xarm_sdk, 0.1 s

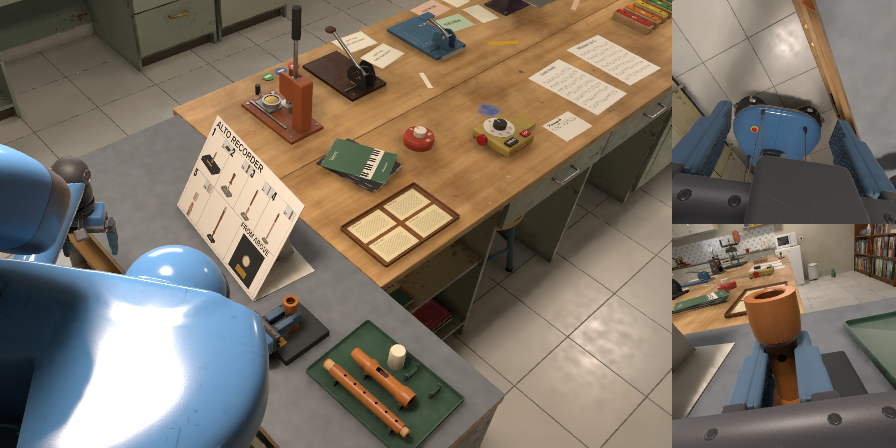R 532 -399 77, 60 -80 -4, -80 -60 0, 24. L 635 55 219, 0 0 -100, 0 -100 0, 94. Base. Camera -480 -320 1409, 70 -12 -71, -10 -99 6
right.set_servo_cartesian([531.7, -398.8, 76.5, -176.7, -87.8, -56.7])
right.set_gripper_position(214)
left.set_servo_cartesian([635.1, 54.6, 219.3, -180.0, 0.0, 0.0])
left.set_gripper_position(850)
base.move(0.0, 0.0, 0.0)

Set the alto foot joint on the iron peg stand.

right.set_servo_cartesian([531.0, -398.8, 76.2, -176.6, -87.8, -56.8])
right.set_gripper_position(522)
left.set_servo_cartesian([635.7, 54.4, 219.1, -180.0, 0.0, 0.0])
base.move(0.2, 0.1, 0.0)
